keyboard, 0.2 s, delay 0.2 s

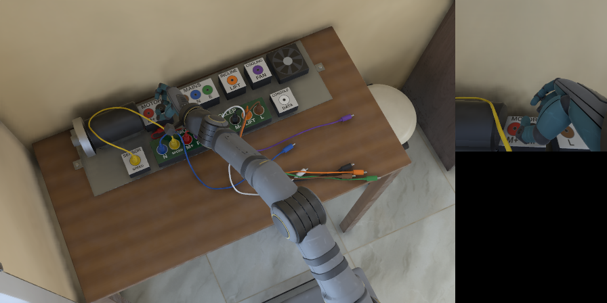R -194 1329 624, -71 70 8, -7 -18 98, 13, tips 14 21 91, 14 57 92, 6 36 62. Base. Camera 1424, -1 94 35, 100 1 0

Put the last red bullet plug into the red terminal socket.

> d4 r12 s2 i3 q5 l1 x5 thumb 0 1 0 index 0 -1 0
